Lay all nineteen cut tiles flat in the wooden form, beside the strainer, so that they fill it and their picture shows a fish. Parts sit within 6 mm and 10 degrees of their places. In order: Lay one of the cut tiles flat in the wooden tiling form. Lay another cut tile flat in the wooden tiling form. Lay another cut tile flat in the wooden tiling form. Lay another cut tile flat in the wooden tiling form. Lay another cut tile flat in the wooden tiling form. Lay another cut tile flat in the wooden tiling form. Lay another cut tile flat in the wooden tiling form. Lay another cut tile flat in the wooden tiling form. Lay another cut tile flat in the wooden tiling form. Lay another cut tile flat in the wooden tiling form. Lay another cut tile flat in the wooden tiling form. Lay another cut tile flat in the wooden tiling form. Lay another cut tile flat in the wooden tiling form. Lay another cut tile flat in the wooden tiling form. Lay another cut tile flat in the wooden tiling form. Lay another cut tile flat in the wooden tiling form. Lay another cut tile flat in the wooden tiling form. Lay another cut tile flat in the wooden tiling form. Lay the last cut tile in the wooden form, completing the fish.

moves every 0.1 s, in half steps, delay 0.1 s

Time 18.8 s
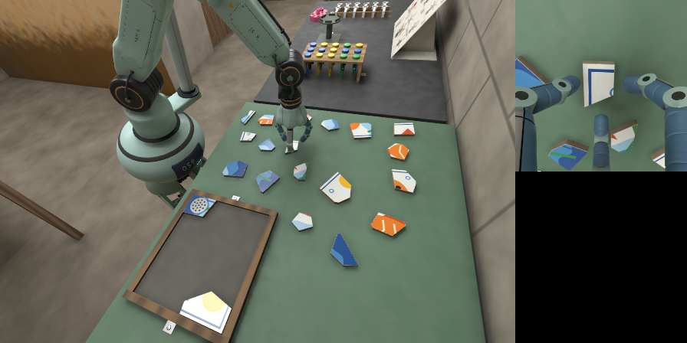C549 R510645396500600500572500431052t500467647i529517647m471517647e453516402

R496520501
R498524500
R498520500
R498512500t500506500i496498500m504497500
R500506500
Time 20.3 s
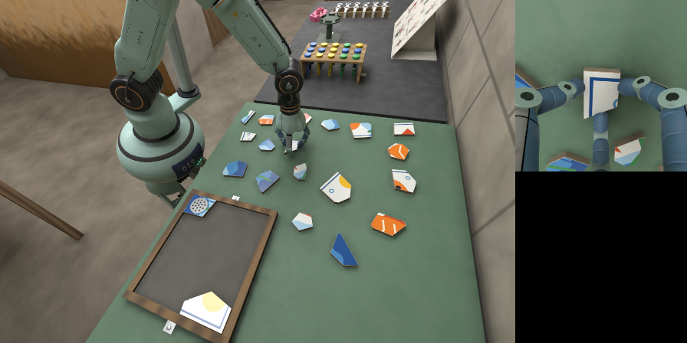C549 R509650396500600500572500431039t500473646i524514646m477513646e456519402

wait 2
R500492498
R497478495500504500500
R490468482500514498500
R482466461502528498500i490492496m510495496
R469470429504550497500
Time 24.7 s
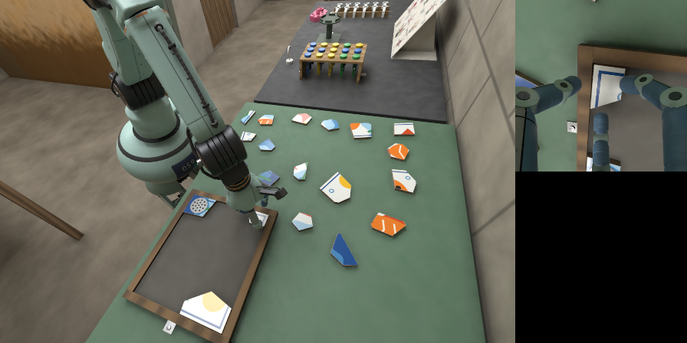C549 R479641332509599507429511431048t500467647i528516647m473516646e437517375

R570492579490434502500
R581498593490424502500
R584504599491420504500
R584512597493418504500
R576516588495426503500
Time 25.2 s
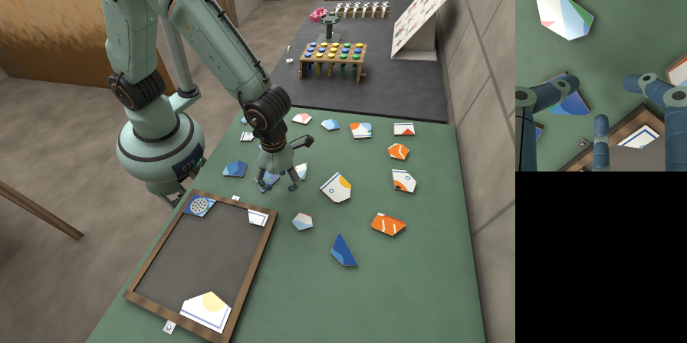C549 R499640355503600502487502401053t500466647i530517647m471517646e444516385

R562516573496440503500
R540514547498460502500
R521510524500480500500
R508506511500492500500
hold
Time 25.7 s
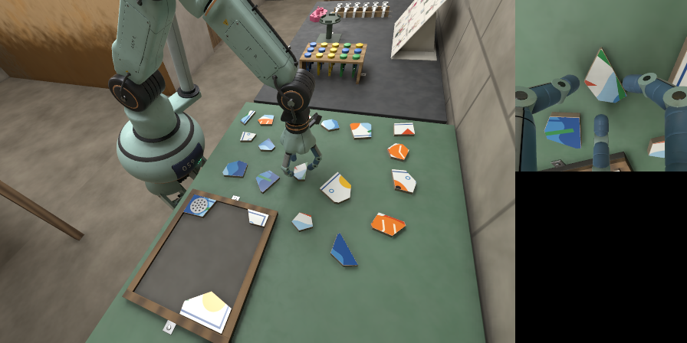C549 R511644369500600500528500404053t500466647i530517647m471517646e453520391

R500500500
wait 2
R500506498
R499514496
R499522496
R500526498
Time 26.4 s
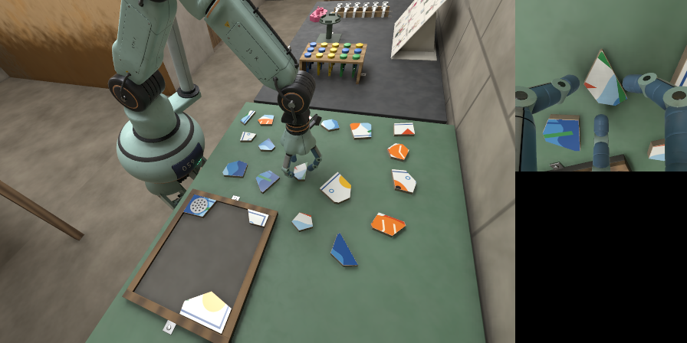C549 R511646369500600500528500404053t500466647i530517647m471517646e454521391

R500522500500502500500
R500514500t500506500i495498500m504498501
hold
Rm504497500
Rt500506500i496497500m505497500
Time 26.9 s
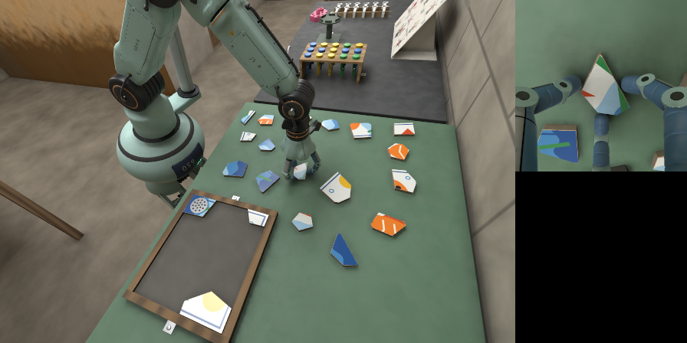C549 R511650369500600500528500404047t500469647i527516647m472517647e457523390

Rt500501500i500499500m505497500
Rm505497500
Rt500504499i496497499m503498499
Rt500508497i491495497m507496497
Rt500512496i487492495m511494495
hold
R500500500
R500490500
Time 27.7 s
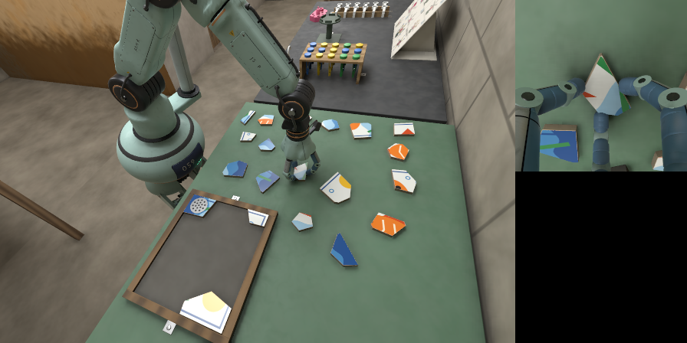C549 R511650369500600500528500404041t500473647i525515647m476514646e457523390

R497478496500502500500
R485470487500508500500
R470468472500518500500
R446470448500534500500
R426474430500548500500
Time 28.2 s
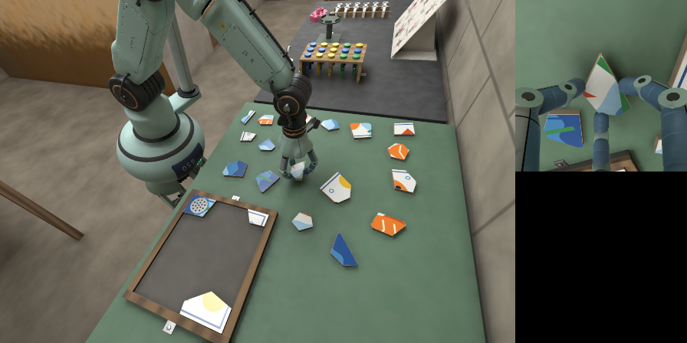C549 R508644365500600500521500402040t500473647i525515647m476514646e452519390

R416482420500554500500
R411490414500556500500
R408498413500558502500
R408500411500558502500
R408502413500558502500
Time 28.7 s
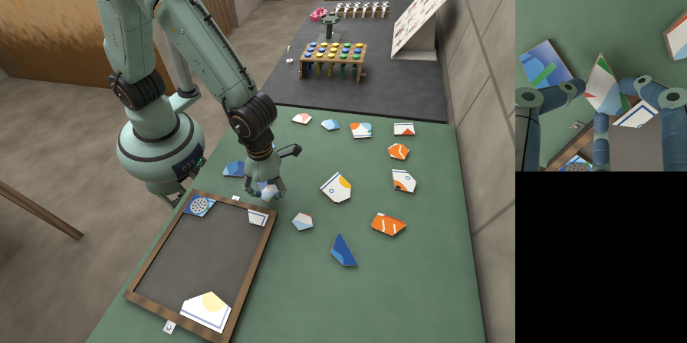C549 R485640344501600500471501404040t500473647i525515647m476514646e440514383

R410500413498558500500
R410500413498558500500
R408502413500558502500
R409502415500558502500
R411502414498556502500
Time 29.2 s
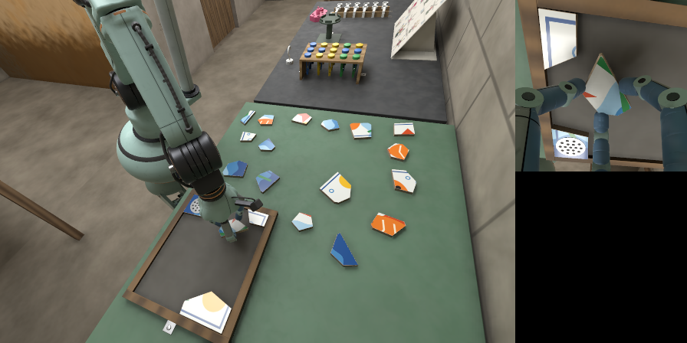C549 R460640320501600501425501434040t500473647i525515647m476514646e431515373

R408506413498558502500
R411510414498556502500
R421512425498550500500
R434512436498542500500
R456510458500528502500
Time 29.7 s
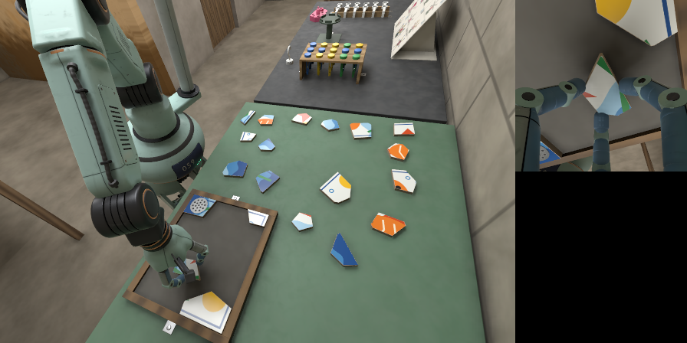C549 R436642297501600501402501482040t500473647i525515647m476514646e422521360

R479506478500514502500
R494502493
hold
R500500500498500500500
hold
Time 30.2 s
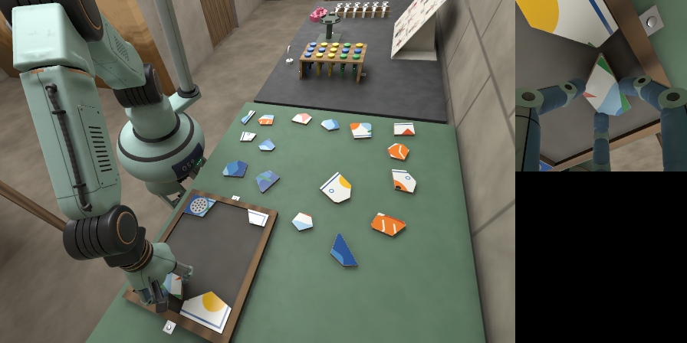C549 R429644291500600501400500495040t500473647i525515647m476514646e420524356

hold
R504500501
R507502503500502500500t500508497i489493496m510495497
R504508501m509495497
R500514500i490493496m509496497
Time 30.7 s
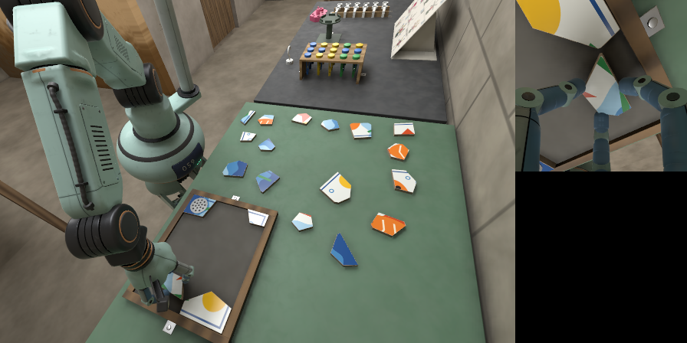C549 R430644292500600500400500496040t500473647i525515647m476514646e420524356

R500512500
R500508500m508496497
Rt500507498i490494497
hold
hold
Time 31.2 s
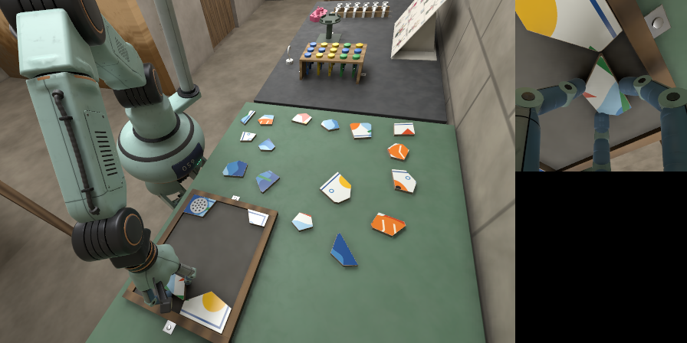C549 R430647292500600500400500496041t500473647i525515647m476515646e421525355

R500500500t500504499i495497498m504498499
R500502500t500501500i499500500m500500501
Rt500498500i502501500m498501500
R500498500t500497500i503501500m497502500
R500492500
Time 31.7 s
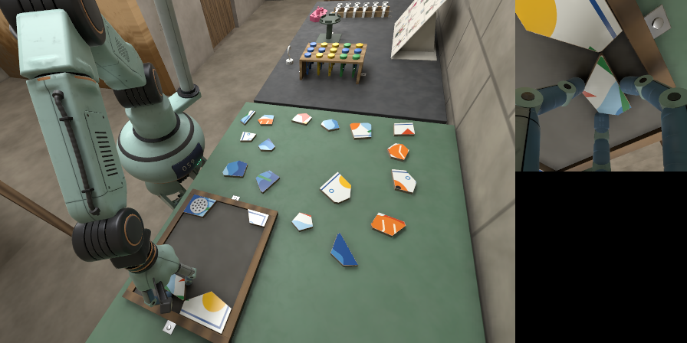C549 R430647292500600500400500496044t500471647i527516647m475515647e421525355

R500486502
R503482505500498500500t500498500i499500500m499500500
R511480514500492500500t500494500i503502500m496502500
R528482535500480500500t500489500i507504500m491504500
R545482558500466500500
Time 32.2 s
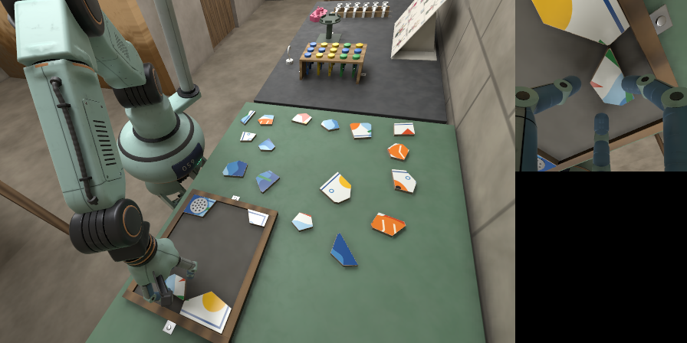C549 R432642294500600500400500492052t500466647i529517647m471517647e421522357

R560488581500452500500
R571494594500444500500
R574498599500442500500
R574498599502442500500
R576500601502440500500
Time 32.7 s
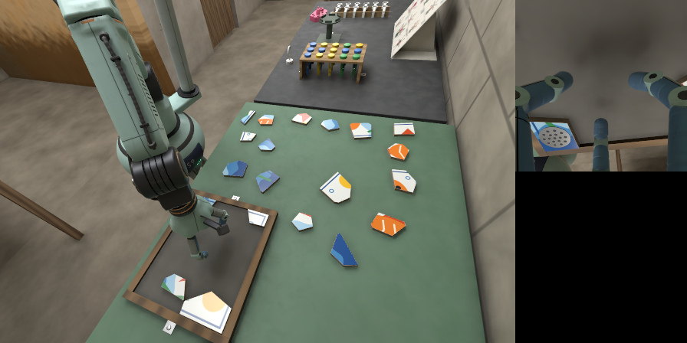C549 R450640318500600499416500446067t500458647i535521647m464521647e427514371

R576500599502440500500
R576500599502442500500
R576502601502442500500
R576508601502440500500
R574512599502442500500
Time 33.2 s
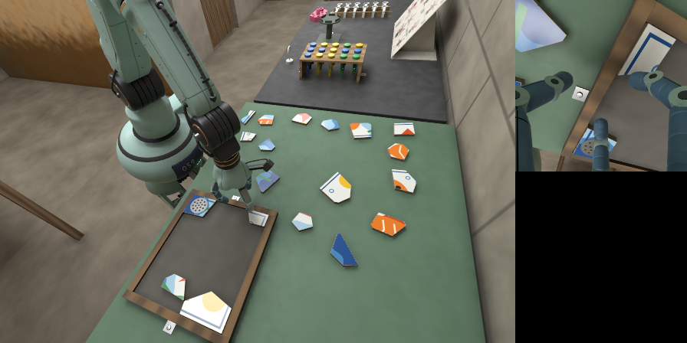C549 R470641345500600499458499409067t500458647i536521647m464521647e433510384

R567514588502448500500
R556514574502456498500
R536512548502472498500
R519510525502486500500
R508506509
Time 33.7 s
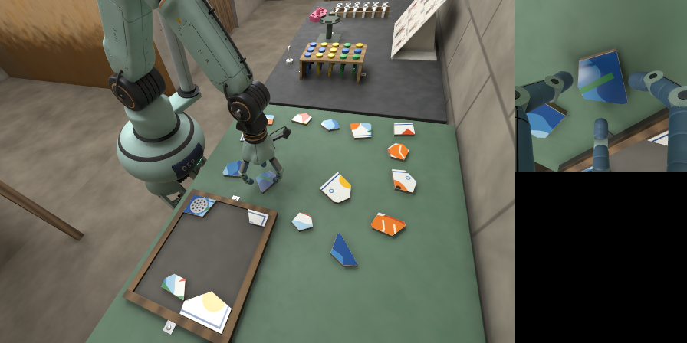C549 R485644364500600500496500400067t500458647i536521647m464521647e440511391

hold
R500500500
hold
hold
R500506500
R500514500
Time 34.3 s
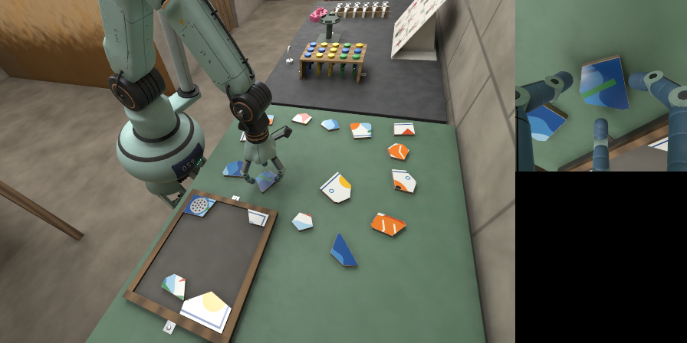C549 R485645365500600500497500400067t500458647i536521647m464521647e441512391

R500522500500500498500
R500526498
R500520500
R500512500t500506500i495497500m505497500
hold
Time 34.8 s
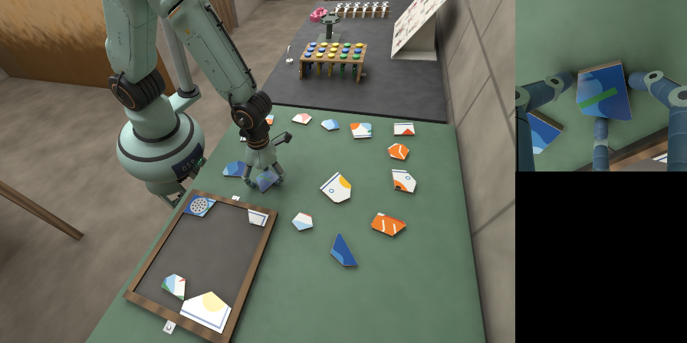C549 R485650365501600500497500400067t500458647i536521647m464521647e444514389

Rt500506500
Rt500506500i495497500m505497500
Rt500501500i499499500m505497500
Ri499499499
R500504500500500500500t500500499m505497500
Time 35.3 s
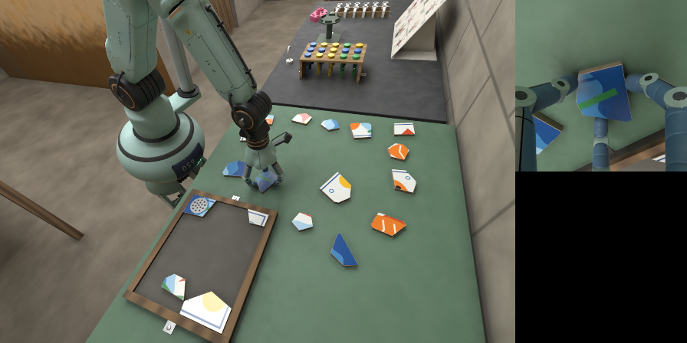C549 R485650365500600500497500400057t500464647i531519647m468518647e444514389

Rt500506498i494496498m504498499
Rt500510497i490494497m508496497
Rt500513497i486492496m512494496
R500500502t500511497i487491496
R500488500
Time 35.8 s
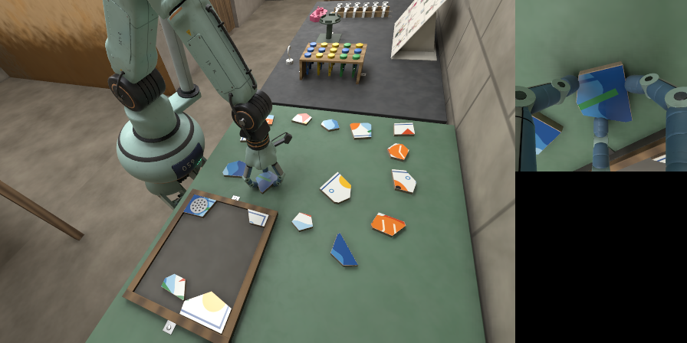C549 R485650365500600500497500400054t500466646i530519646m470518646e444514388

R498476498500502500500
R487468488500514500500
R474466473500530500500
R453470453500550502500
R437474435498570502500
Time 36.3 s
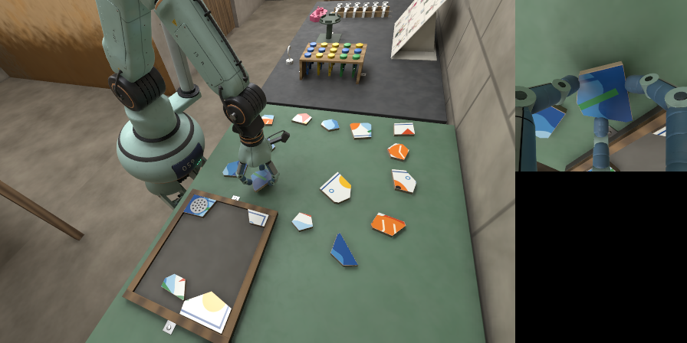C549 R481643360500600500481500402054t500466646i531519646m470518646e439511390

R427482425498580502500
R422490420496586503500
R422496420496586503500
R422498420495588503500
R420500419495588503500
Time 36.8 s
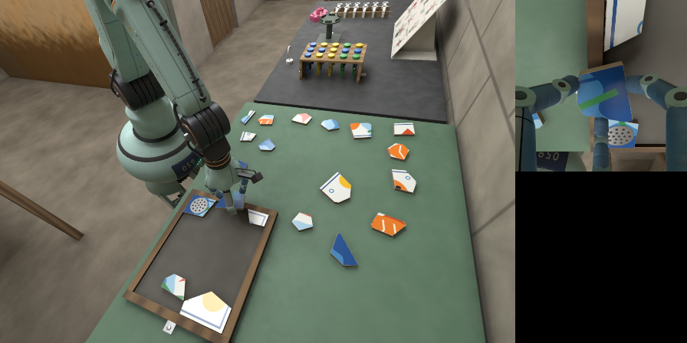C549 R460640340498600499417498444054t500466646i531519646m470518646e430509385

R420500419495588503500
R420500419495588503500
R422500418492586502500
R420502421492586502500
R422502420492586502500i488490496
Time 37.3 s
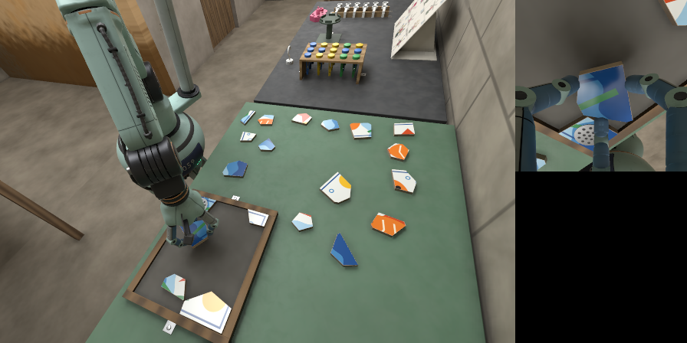C549 R439639318495600497403496524054t500466646i531519646m470518646e425511375

R422506418492588502500
R422508420492586502500
R430510429492576502500
R440510439492564502500
R461508459494544501500
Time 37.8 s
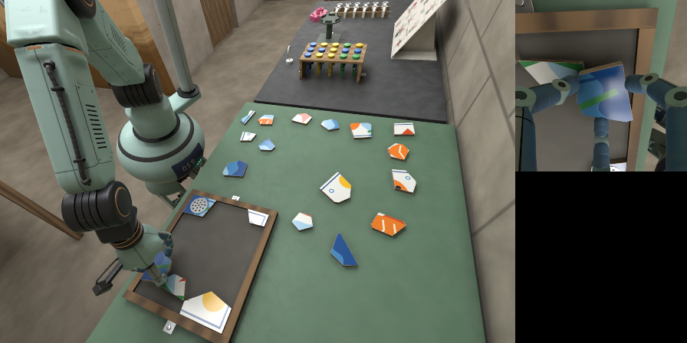C549 R418641297492600496447499585054t500466646i531519646m470518646e418517363

R481506479496522501500
R494504493496508501500
hold
hold
hold
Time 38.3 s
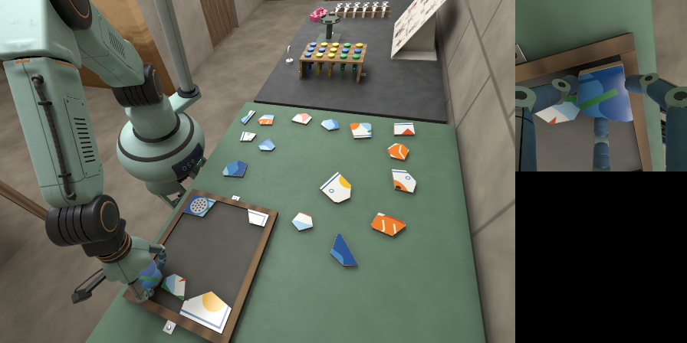C549 R414642293491599495462501592054t500466646i531519646m470518646e416520359

R500502498t500509498i489491497
R500506498m509495498
R500510498i490491497
R502512500t500509498m508496498
R502510500i490492497
R500508500t500508498m507496498
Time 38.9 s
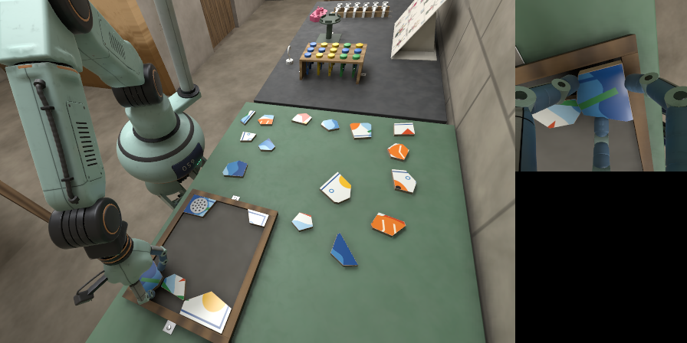C549 R414644293491599495461501592054t500466647i531518647m470518646e416521358

Ri490493497
hold
hold
R500502502t500504499i495496499m503498499
Rt500499500i500499500m501500500
R500502500t500498500i502501500m498501500
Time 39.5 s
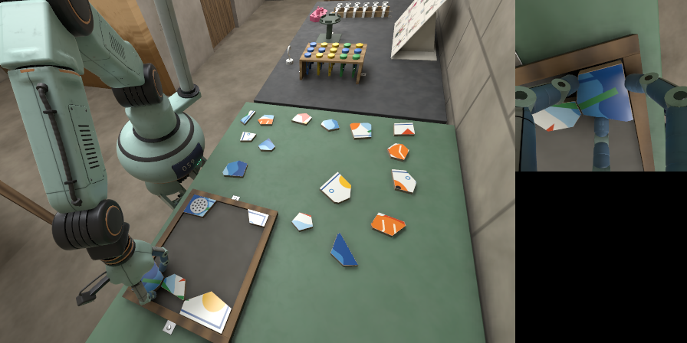C549 R414646293491599495461501592055t500465647i531518647m470518646e416521357

R500500500t500497500i503502500m497502500
R500494500i503502500
R500486500t500497500i502501500
R503482505500498500500t500498500i501500500
R511480514500494500500t500504500i495497500m503498500
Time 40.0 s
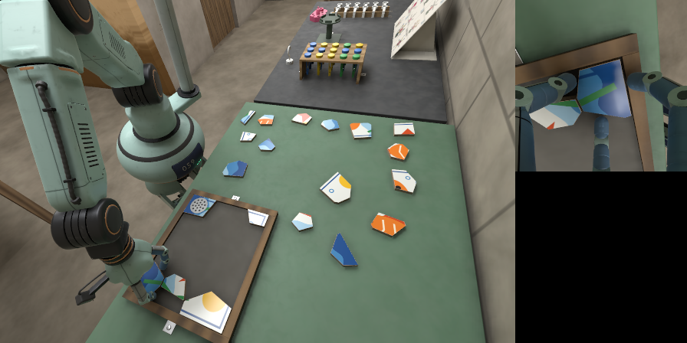C549 R414644293491599495461501592062t500462647i535520647m467520646e416521358

R529480539502484500500t500505499i495497499m504497499
R545484568504474499500t500504500i496498500m503498500
R560488592504466499500t500503499i496498499m503498499
R572492608506460501500t500506499i493496499m507496499
R577496613506456501500t500501500i500500501m500500501
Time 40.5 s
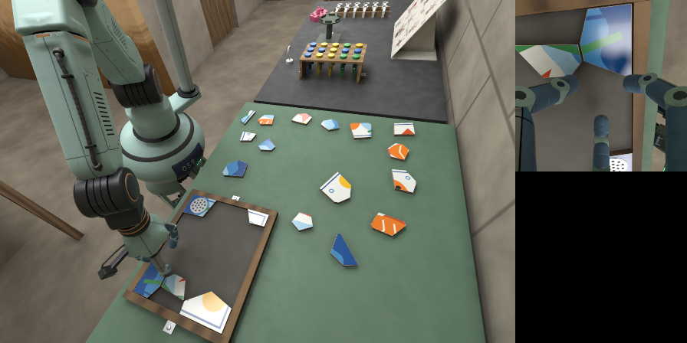C549 R424640307492600495445500583053t500465647i530517646m470517646e420513369

R577500615506456499500t500499501i502501501
R577502615505456497500t500497501
R577500615505456497500
R577500617506456499500
R579500616508456498500
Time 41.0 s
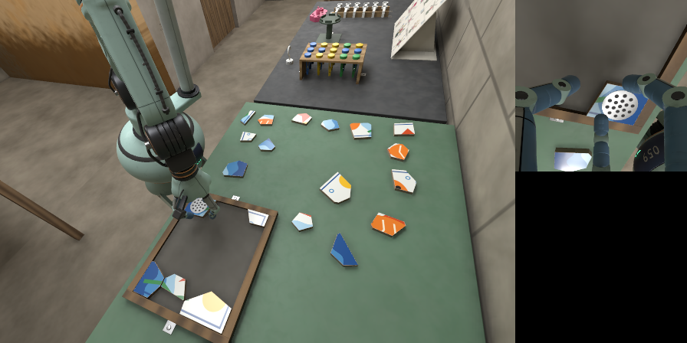C549 R445639338494600496416497554052t500466647i530517647m471517647e424506385

R577500615507456496500
R577500615505456497500
R580502618505456497500
R579504616505456497500
R577508615505456497500
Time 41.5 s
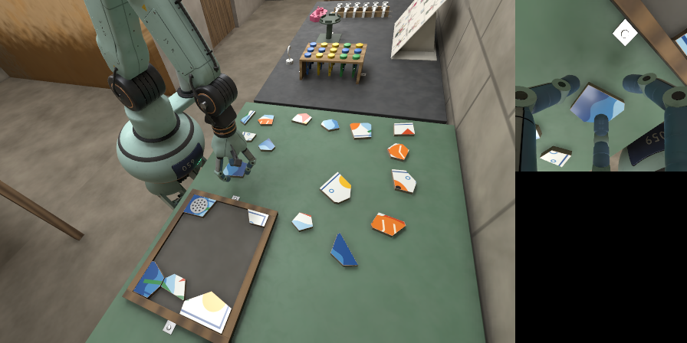C549 R466639370496600497401497514053t500466647i530517647m471517647e428504397

R577512613505456495500
R570516602505462495500
R559518586505468497500
R539516557504478497500
R521512530502488498500
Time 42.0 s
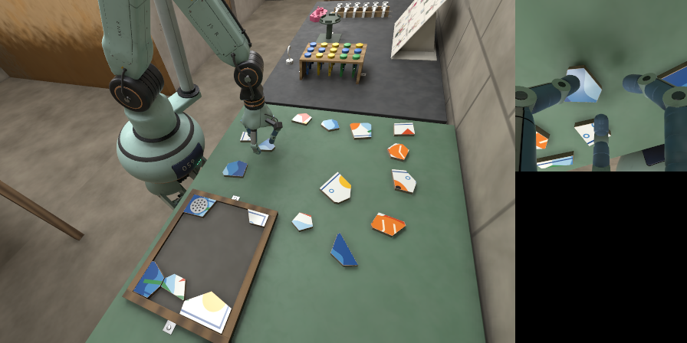C549 R485643398499600499403499477053t500466647i530517647m471517647e439507404

R508506511
R502500502502500500500
R502500500
hold
hold
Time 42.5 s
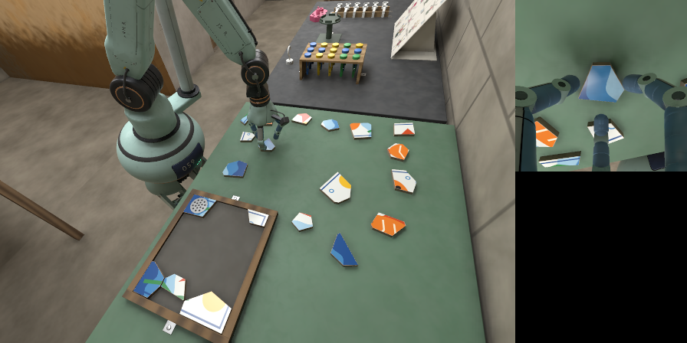C549 R488644402500600500404500472053t500466647i530517647m471517647e441508405

hold
R498506498
R498514498
R498522498
R500526500
R500520500
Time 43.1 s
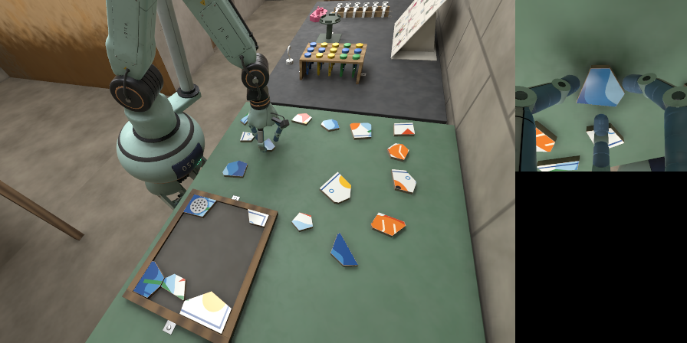C549 R487647402500600500404500472053t500466647i530517647m471517647e444510404

R500512500t500506500i495497500m505497500
hold
hold
Rt500506500i495497500m505497500
Rt500501500i495497500m505497500
